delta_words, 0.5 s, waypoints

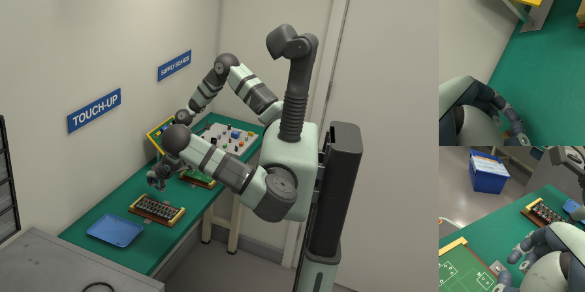R -9 990 1549, 39 92 -9, -23 0 -97, 4, tips 14 27 91, 15 51 92, 5 37 62, -8 34 55. L -137 1015 1427, 1 100 -1, 65 -1 -76, 0, tips 15 -32 91, 16 -44 92, 5 -36 57, -8 -35 50. Base. Camera 1049, 4 49 87, 100 -8 0

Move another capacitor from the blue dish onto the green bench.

R right 0 tipaway 0 close 1t500499500i500499500m500500500r500500500 L right 11 down 27 away 29 ccw 16 tipleft 1t501497499i500502499m500500500r500500500 B501500500
